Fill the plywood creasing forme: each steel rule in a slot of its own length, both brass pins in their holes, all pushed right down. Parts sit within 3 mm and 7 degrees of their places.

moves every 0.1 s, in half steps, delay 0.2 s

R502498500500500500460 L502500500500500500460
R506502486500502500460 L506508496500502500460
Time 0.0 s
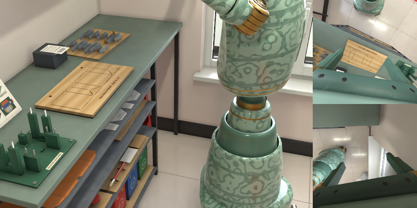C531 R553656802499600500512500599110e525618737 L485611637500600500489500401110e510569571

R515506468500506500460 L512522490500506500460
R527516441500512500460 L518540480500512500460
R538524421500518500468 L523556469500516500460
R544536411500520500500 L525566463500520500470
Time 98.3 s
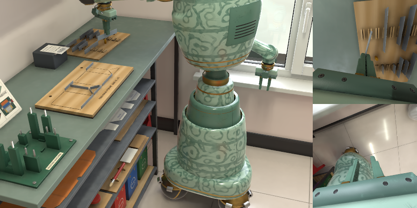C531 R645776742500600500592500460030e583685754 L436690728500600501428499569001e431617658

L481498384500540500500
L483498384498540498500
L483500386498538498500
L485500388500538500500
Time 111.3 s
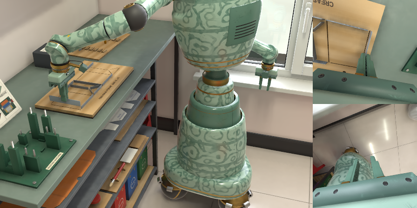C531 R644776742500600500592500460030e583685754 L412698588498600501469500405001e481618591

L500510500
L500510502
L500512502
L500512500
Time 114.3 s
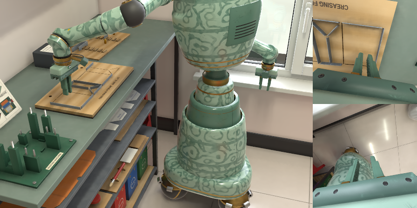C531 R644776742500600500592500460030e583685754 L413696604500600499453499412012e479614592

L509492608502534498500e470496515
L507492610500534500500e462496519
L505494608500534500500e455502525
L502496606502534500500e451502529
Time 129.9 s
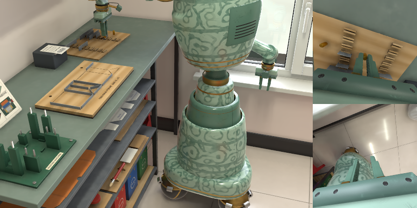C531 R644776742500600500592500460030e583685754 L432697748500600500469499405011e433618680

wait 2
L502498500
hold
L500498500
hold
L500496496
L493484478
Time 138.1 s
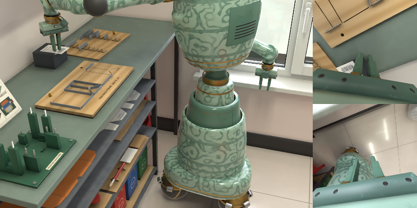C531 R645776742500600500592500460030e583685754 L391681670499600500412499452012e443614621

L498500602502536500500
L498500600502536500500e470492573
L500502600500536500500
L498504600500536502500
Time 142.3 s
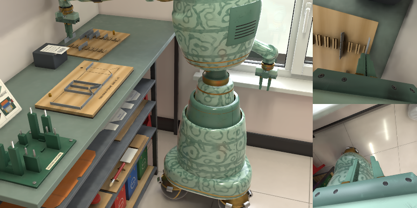C531 R645776742500600500592500460030e583685754 L389697741500600500407500538001e436624690

L502440486
L503422464
L505422440
L506430420
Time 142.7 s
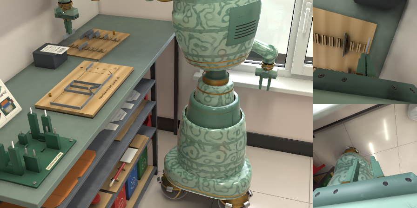C531 R645776742500600500592500460030e583685754 L389687738500600500407500538001e433618683

L506442408
L508456400500498498500e497474392
L508464396e506478394
L510474394500498498500
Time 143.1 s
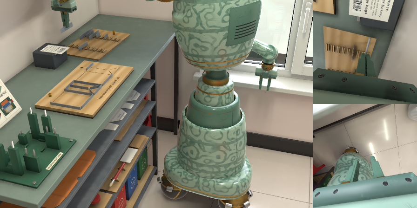C531 R644776742500600500592500460030e583685754 L390675720500600500407500537001e431611661

L507480390
L507486390500498498500
L507490390
L509494390500498500500
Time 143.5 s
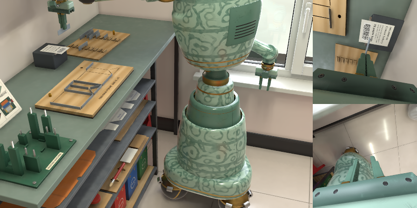C531 R644776742500600500592500460030e583685754 L392671698500600501407500536001e435611639

L509496390
L507498390500498498500
L507500392500498498500
L507502392
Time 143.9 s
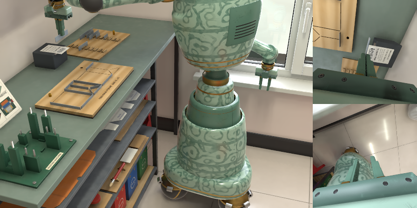C531 R645776742500600500592500460030e583685754 L394669675500600501406500535001e443613622

L507504392500498500500e549518439
L507506392e549522443
L507510392e551520449
L508514394500498500500e547516457
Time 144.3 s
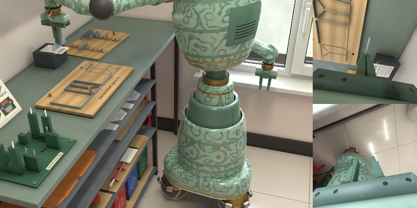C531 R644776742500600500592500460030e582686754 L396671652500600502406500534001e454616608

L510522394e543516463
L508528398500498500500e541518467
L506534398e539518471
Re500500500 L506544402500498500500e534524479
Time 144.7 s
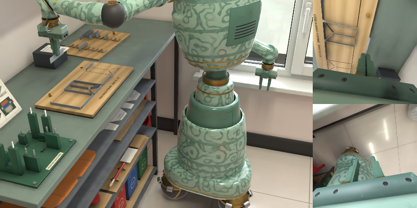C531 R645776742500600500592500460030e583685754 L398675630501600502405500533001e464620600

L506554410e526526487
L506570426e518530494
L505580440e510532500
L501574464e504528504
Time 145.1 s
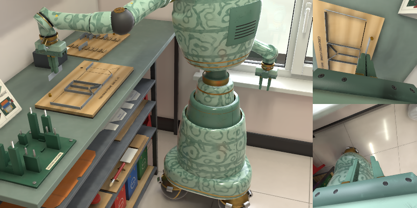C531 R645776742500600500592500460030e583685754 L400686612501600503405500532001e470625597

L502556484e502520504
L500530496
hold
L500498500
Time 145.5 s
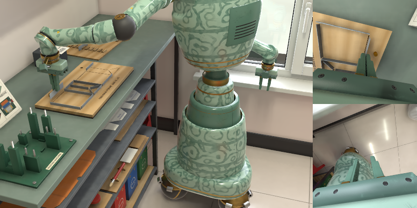C531 R644776742500600500592500460030e583685754 L400699607501600503405500532001e470630598

hold
hold
hold
hold
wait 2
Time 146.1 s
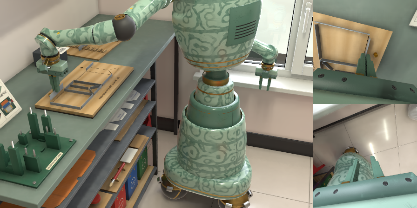C531 R645776742500600500592500460030e583685754 L400699607501600502405500532001e470630598

L500502502
L500506502
L500510500
L502510500
L502510500
L500510500
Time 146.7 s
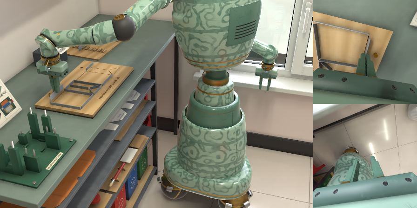C531 R645776742500600500592500460030e583685754 L400700607501600502405500532001e470630598

L500512500
L500512500
L500510500498498500500
L500510502496498500500
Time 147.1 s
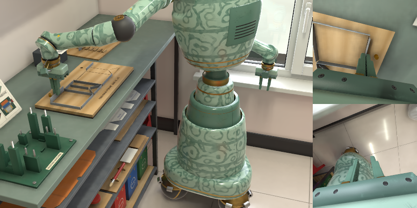C531 R645776742500600500592500460030e583685754 L400703607501600502405500532001e469631599

L500510502496500500500
L500510500
L500510500
L500508500
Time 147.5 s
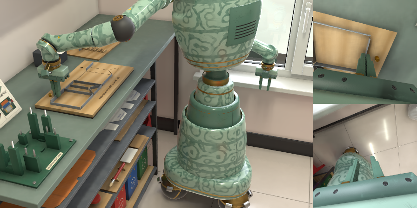C531 R645776742500600500592500460030e583685754 L400705607501600500405501531001e469631599

hold
L500506500498500500500
hold
L500500500500500500500
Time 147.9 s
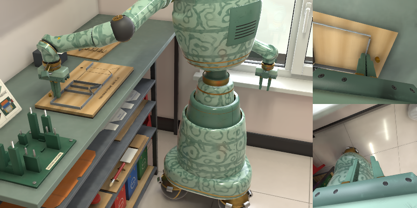C531 R645776742500600500592500460030e583685754 L400706607501600500405501531001e468631600

hold
hold
hold
hold
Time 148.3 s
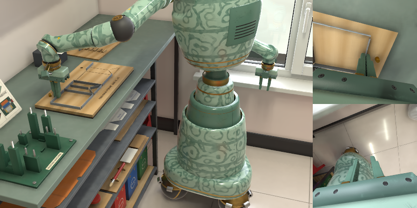C531 R645776742500600500592500460030e583685754 L400706607501600500405501531001e469631599

hold
L500500500500500500511
hold
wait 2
L502490500
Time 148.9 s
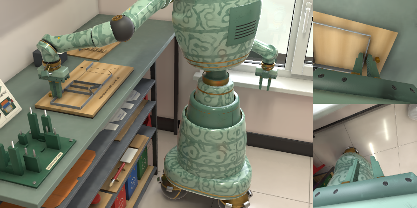C531 R644776742500600500592500460030e583685754 L400706607501600500405501531012e469631599

L502472502
L502458518
L507454552500498500500
L507464562
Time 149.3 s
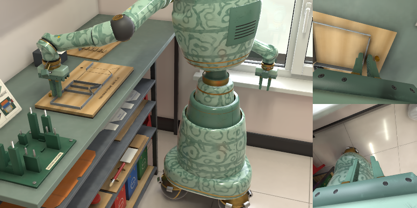C531 R644776742500600500592500460030e583685754 L400702607501600500405501531012e469629598

L505480540500498500500
L502494512
hold
hold
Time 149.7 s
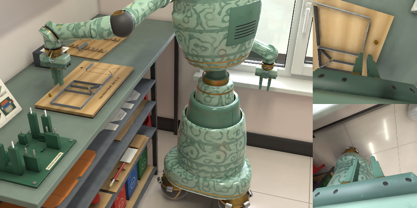C531 R645776742500600500592500460030e583685754 L401696617500600499405500530012e469626598

hold
hold
B501498491
B503494474
B504489456
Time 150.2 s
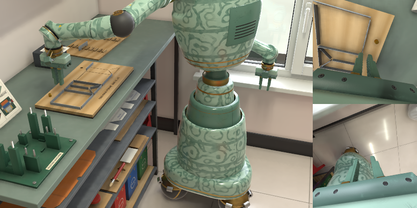C531 R645776742500600500592500460030e583685754 L401696617501600500405501530012e468626599

B505486444
B506484438
B506485440
B505487450
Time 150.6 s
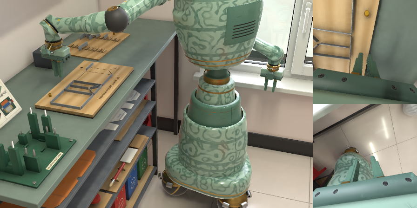C531 R654776736500600500586500449030e596685755 L396696644500600500409501542012e460626620

B503492467
hold
hold
hold
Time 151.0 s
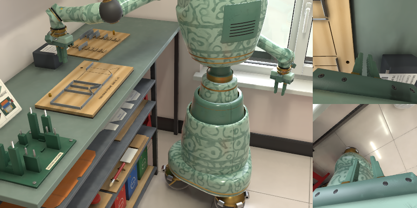C531 R663776729500600500579500438030e606685755 L395696670500600499416501554012e456626635

hold
hold
hold
hold
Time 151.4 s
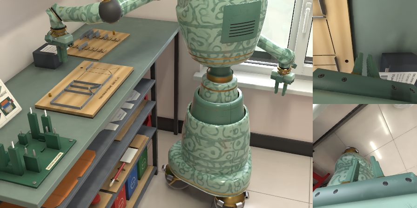C531 R662776729500600500579500438030e605685755 L395696669500600499415501553012e456626634

L527486521500498500500
L555474547
L574474566500496500500e510484486
L578482574500494500500e504490494
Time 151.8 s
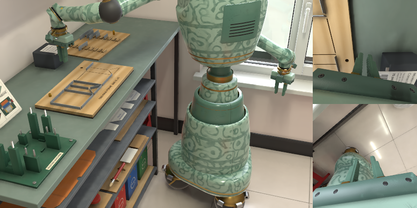C531 R662775728500600500579500438030e605685755 L398695672500600499415501553012e457624632

L576490582500494498500e492490504
L574492588502496498500e480488518
L568496594502496498500e469486531
L562496599500494500500e459486545
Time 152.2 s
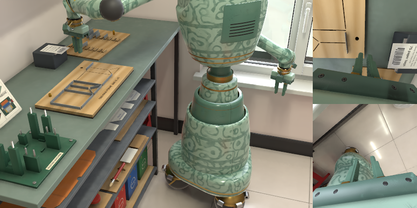C531 R662776728500600500579500438030e605685755 L414691688500600499413500549012e456622633

L556498601500494500500e451486559
L548498603502494498500e448484573
L541500607502494498500e448482581
L533500607502494500500
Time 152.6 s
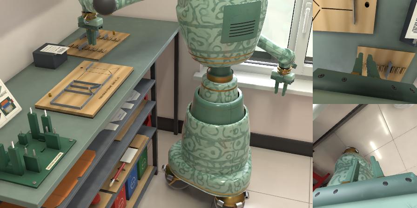C531 R662776728500600500579500438030e605685755 L426691709499600499411500546012e446619645

L525502611500494500500
L519506612500494500500
L511508612502496500500
L505510612502496500500
